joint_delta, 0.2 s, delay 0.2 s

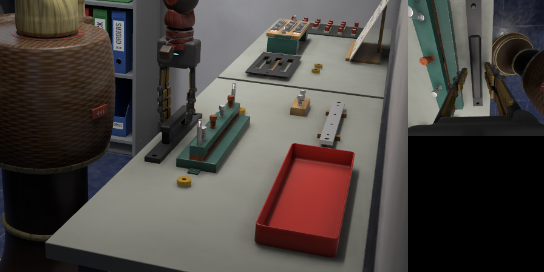R joints 2 9 42 110 0 20 -105, 448 -17 62, 0 0 -100, -97 -23 0, 45. Torso joints 253. Base. Camera 1203 -1258 574, -45 82 -36, 87 49 5

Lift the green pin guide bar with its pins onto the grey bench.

R486490452471501588513500 B500500500
